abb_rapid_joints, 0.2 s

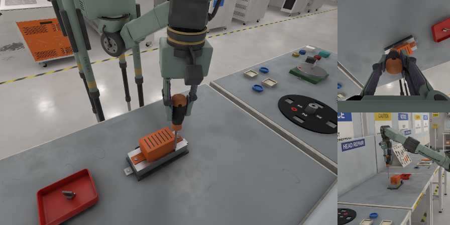R joints -34 119 83 73 63 105 -17, 772 -73 243, -1 0 -100, -46 -89 1, 31. Torso joints 604. Base. Camera 1000 -266 499, -60 44 -67, 56 83 4
MoveAbsJ [-33.9,119.5,82.8,72.6,62.8,104.6,-16.8], vmax, fine, tool0;
g_MoveTo 31.1;
Set_torso [603.8];
Set_base [0.0,0.0,0.0];

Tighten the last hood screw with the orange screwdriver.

MoveAbsJ [-36.9,119.7,82.2,74.3,62.4,104.3,-42.2], vmax, fine, tool0;
g_MoveTo 0.0;
Set_base [0.1,0.0,0.0];
